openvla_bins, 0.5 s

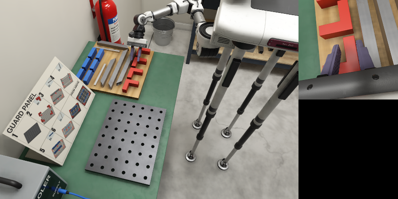R -85 -243 1304, -15 96 23, -97 -19 13, 31. Base. Camera 999, 0 -58 -82

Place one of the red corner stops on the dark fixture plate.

125 147 142 129 128 129 71 128 128 128
